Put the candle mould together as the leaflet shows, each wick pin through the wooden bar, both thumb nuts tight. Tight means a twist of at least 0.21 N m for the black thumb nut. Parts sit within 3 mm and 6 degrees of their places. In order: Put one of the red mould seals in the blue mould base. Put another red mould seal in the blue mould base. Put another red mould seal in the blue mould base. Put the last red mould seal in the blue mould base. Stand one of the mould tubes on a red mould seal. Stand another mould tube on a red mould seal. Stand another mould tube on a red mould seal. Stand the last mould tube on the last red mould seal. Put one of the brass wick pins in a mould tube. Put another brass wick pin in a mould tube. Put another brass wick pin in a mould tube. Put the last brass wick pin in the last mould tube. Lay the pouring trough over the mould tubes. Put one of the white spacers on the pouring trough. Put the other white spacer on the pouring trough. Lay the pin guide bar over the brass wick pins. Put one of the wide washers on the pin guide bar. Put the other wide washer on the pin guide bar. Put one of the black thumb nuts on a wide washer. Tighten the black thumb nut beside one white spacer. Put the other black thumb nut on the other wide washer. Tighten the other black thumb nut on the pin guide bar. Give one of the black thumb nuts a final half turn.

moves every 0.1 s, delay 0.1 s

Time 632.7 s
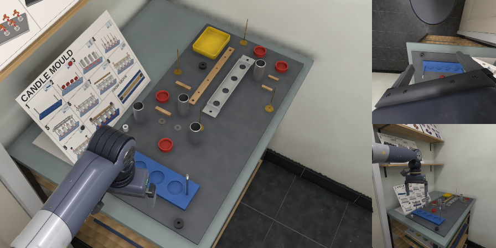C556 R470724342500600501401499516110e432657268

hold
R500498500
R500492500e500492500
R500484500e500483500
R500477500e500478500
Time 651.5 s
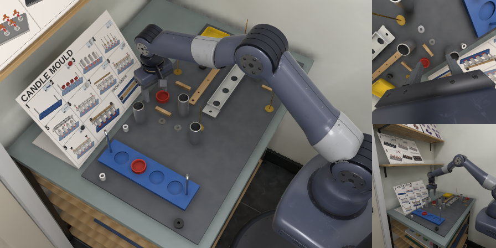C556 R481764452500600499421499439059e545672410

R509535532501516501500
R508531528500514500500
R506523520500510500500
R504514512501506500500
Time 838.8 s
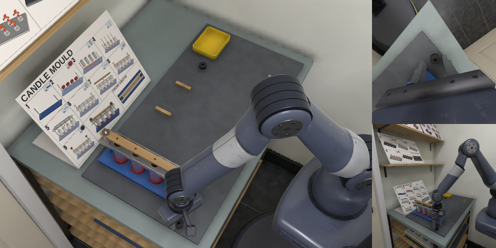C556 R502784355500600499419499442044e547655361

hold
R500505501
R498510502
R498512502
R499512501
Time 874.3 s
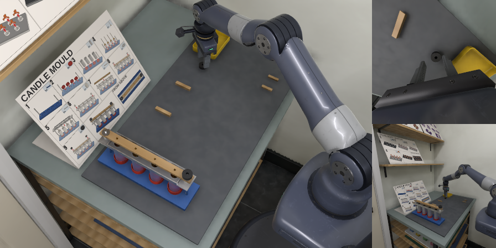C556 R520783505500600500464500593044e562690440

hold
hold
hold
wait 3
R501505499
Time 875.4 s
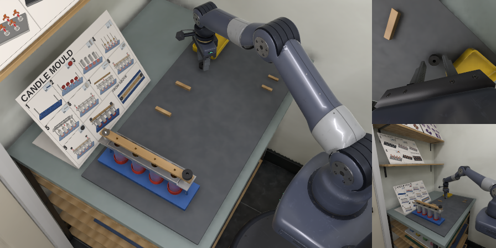C556 R520788506499600500464499593044e561693441

R501509499
R500505499
hold
hold
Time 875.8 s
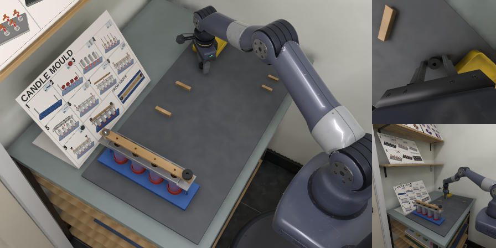C556 R520792506499600500464499593044e561695442

R501499500500500500480
hold
hold
hold
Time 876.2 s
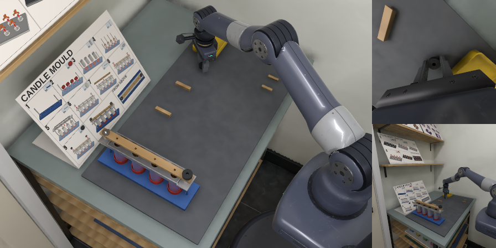C556 R520792506499600500464499593030e561696442

hold
R501499499500500500492
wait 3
R500494499
R500488498
R496480494500499500500
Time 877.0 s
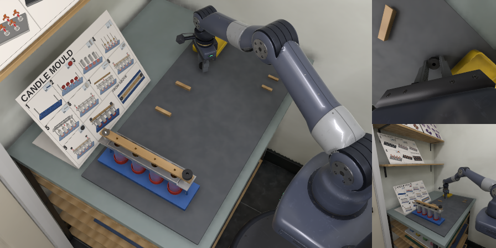C556 R520791506499600500464500593029e561695442

R491475488500497500500
R482478476500494500500
R473483465500491500500
R468485460500490500500
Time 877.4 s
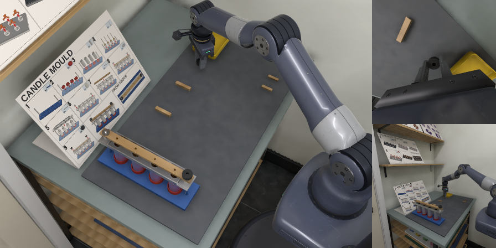C556 R516782500499600500460499591029e560687438

R467485459500490500500
R468486459499490500500
R468486458499490500500
R468486458500490500500
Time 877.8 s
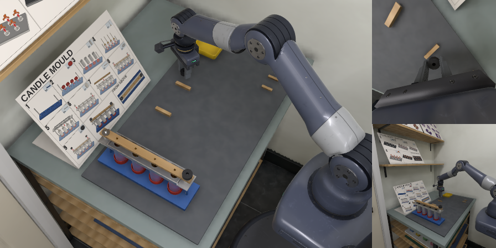C556 R501776483499600500446499584029e553680428

R467485458500489500500
R468485459499489500500
R468485460499490501500
R468485458500490501500
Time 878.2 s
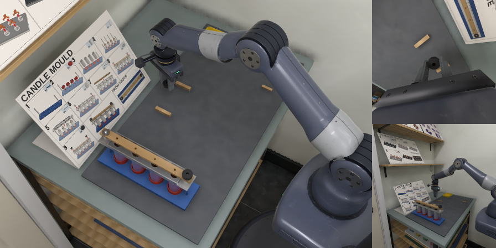C556 R487770465500600500433500575029e547676417

R468486458500490500500
R468486459500490500500
R468486460500490500500
R468485458500490500500
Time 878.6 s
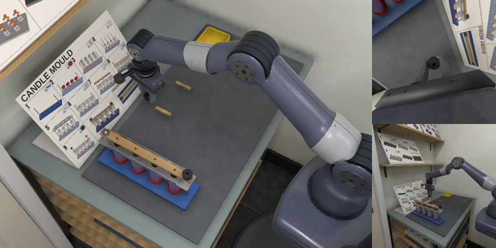C556 R473764447500600500423500564029e541675408

R468486458499490500500
R468485459499490501500
R468486460500490501500
R470486461500490500500
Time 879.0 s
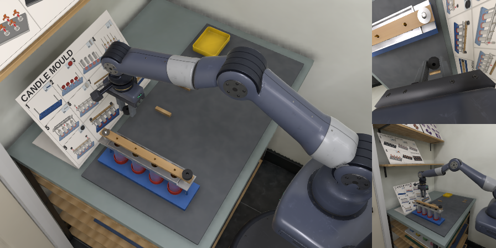C556 R459759429500600500414500551029e534678399

R474488466500491500500
R481491475500494501500
R488494484500496501500
R495496493
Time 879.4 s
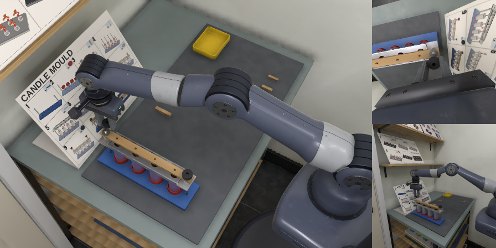C556 R447754414500600500408500540029e528686391

hold
hold
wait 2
R502499501
hold
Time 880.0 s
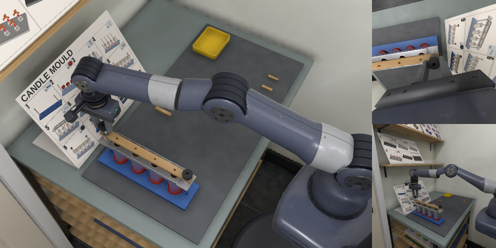C556 R445753412499600500408499538029e527688390

hold
hold
R502500501
R502502501
R502504501
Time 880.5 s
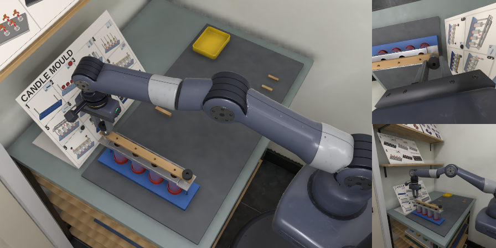C556 R445753413499600500408499538029e527688391

R502505500
R502505500
R502504500
R501504500
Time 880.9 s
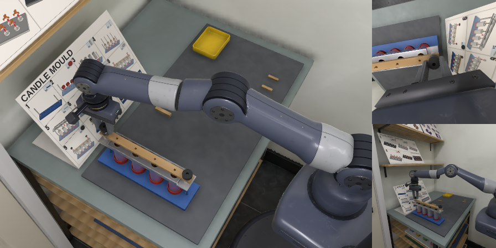C556 R446756413499600500408499538029e527688391

R501504500
R502504500
hold
R502500500
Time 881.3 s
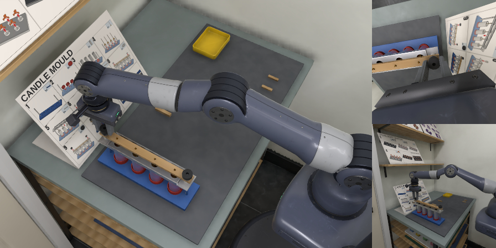C556 R445758413499600500408499538029e527689391

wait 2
R502500500500520500490
R502500500499540500500
R502500500499548500500
R502500500500549500500
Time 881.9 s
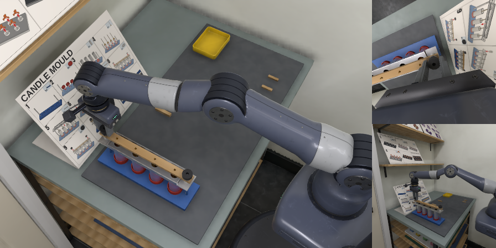C556 R445758413499600500422500563029e527689391

R502500500500549500500
R502500500500543500510
R502500500500507500508
R501499500500468500500
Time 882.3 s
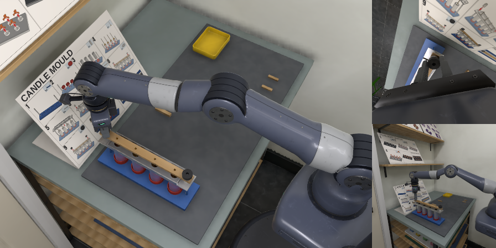C556 R446758413499600500481500598035e527689391

R501498500500450500500
R501499501500447500500
R502499501500446500500
R502499500500446500500
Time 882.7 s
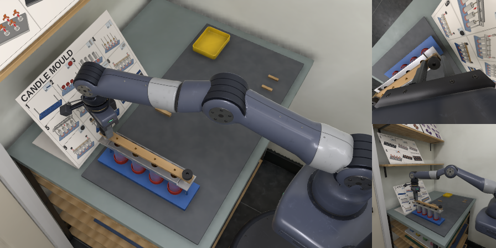C556 R445758413499600500428500570037e527689391

R501498500500447500500
R501499500500447500500
R502499500500447500500
R502499500500446500500
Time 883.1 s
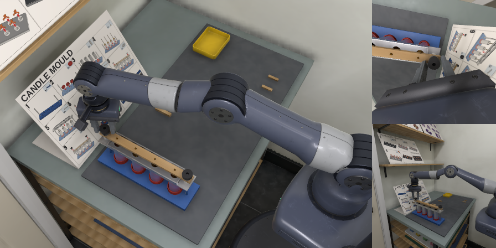C556 R445758413499600500400499497037e527689391

R502499500500447500500
R501499500501447499500
R501499501501447499500
R501499500500446500500
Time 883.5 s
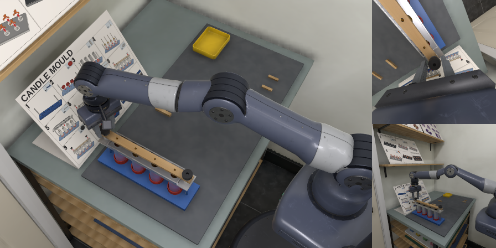C556 R445758413499600500432500427037e527689391

R502499501500446500500
R502498500500447500500
R502499500500447500500
R501499500500447500500
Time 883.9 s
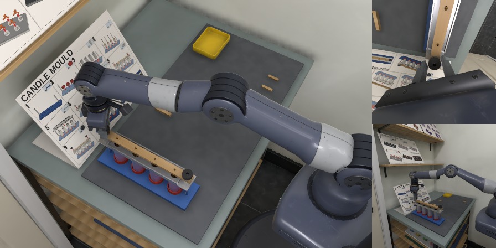C556 R445758413499600500506500400037e527689391

R501499500501446500500
R501499500501447500500
R502499500500447500500
R502499500500446499500
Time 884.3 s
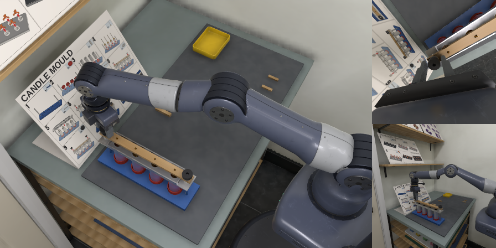C556 R445758413499600501575501434037e527688391

R501499500501447500500
R501499500500446500500
R502498500500447500500
R501499501500447500500
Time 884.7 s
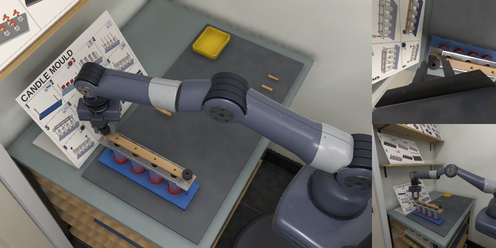C556 R445758413499600500600501509037e527688391

R501499500500447500500
R501500500500450500500
R502499500500468500500
R502499500500488500500
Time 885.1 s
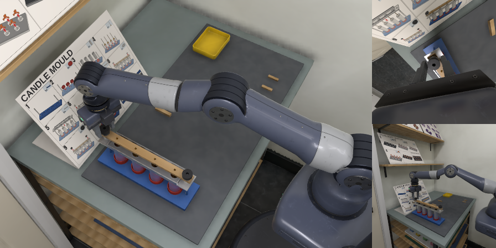C556 R445758413499600499565501576037e527689391

hold
hold
R501499500500523500484
R501498500500545500500
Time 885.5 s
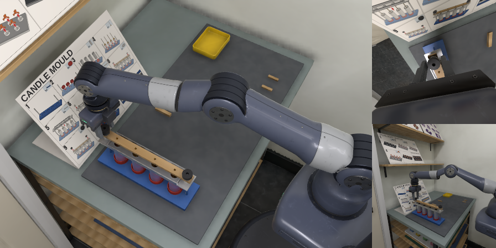C556 R445758413499600499557501582037e527689391

R502499500500553500500
R502499501500553500500
R502498501500553500500
R502498501500553500500
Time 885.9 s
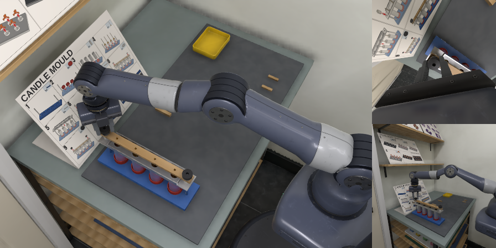C556 R445758413499600500597501524029e527689391

R502498500500554500500
R502498500500553500500
R502498500500553500500
R502498500500553500500
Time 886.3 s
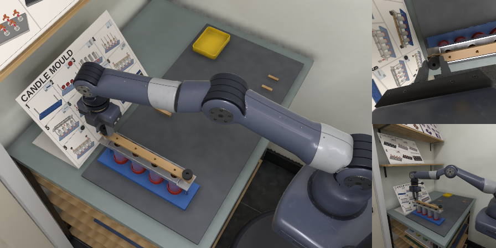C556 R445758413500600500585500447029e527689391

R502498501500554500500
R502498501500554501500
R502498501500554501500
R502498500500554500500
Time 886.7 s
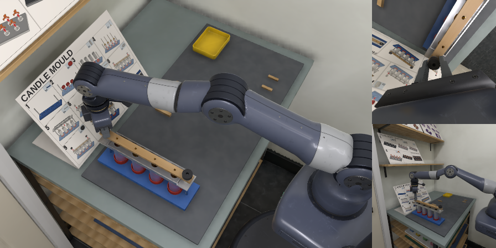C556 R445758413499600500522500402029e527689391

R502498500500553500500
R502498500500553500500
R502498501499553500500
R502498501500554501500
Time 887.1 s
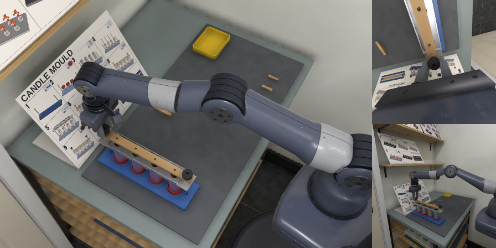C556 R445758413500600500445499416029e527689391

R502498501500554500500
R502498501500554500500
R502498500500554501500
R502498501500553501500
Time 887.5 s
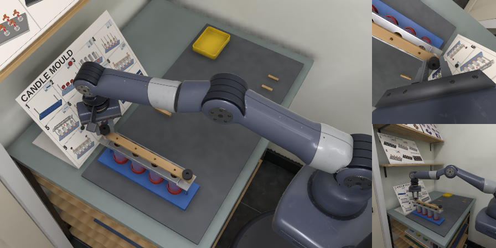C556 R445758413499600499402499481029e527689391

R502498501499554500500
R502498501499553500500
R502498501500554500500
R502498501500554500500
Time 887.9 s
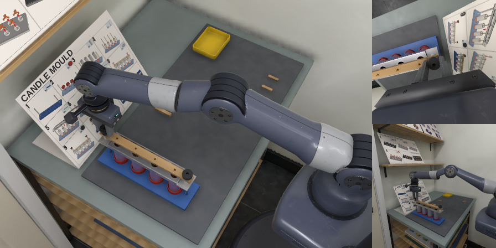C556 R445758413499600499418500557029e527689391

R502498501500554500500
R502498501500546500510
R502498501500509500508
R502499500500469500500
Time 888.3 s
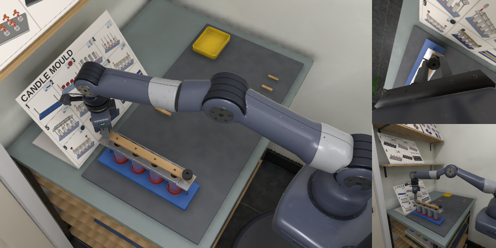C556 R445758413499600499480500598035e527689391

R501499499501450500500
R501499499501446500500
R502499500500446500500
R502499500500447500500
